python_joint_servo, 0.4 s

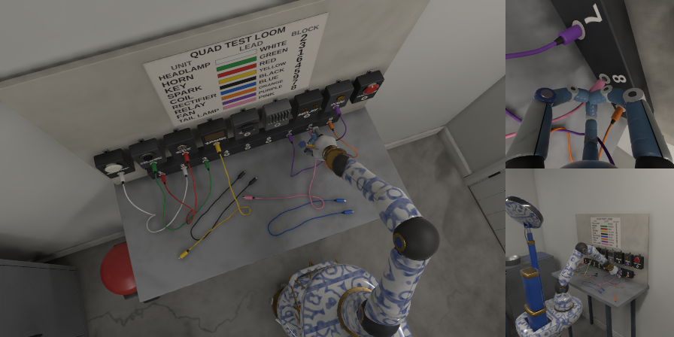R joints 24 28 22 108 106 -4 -57, 672 -52 63, 70 0 -71, 36 -86 36, 0, tips 0 -8 134, 5 4 131, -7 7 135. Torso joints 476. Base. Camera 256 315 1225, 30 -10 -95, -31 -95 0
arm.servo_j([0.427, 0.487, 0.385, 1.886, 1.854, -0.068, -1.003])
arm.gripper.move(0.000)
arm.move_thumb(0.000, -0.008, 0.134)
arm.move_index(0.005, 0.004, 0.131)
arm.move_middle(-0.007, 0.007, 0.135)
torso.move(0.476)
base.move(0.000, 0.000, 0.000)

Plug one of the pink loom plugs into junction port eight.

arm.servo_j([0.434, 0.508, 0.395, 1.865, 1.854, -0.074, -1.012])
arm.gripper.move(0.011)
arm.move_thumb(0.000, 0.010, 0.119)
arm.move_index(-0.013, -0.007, 0.114)
arm.move_middle(0.015, -0.009, 0.111)
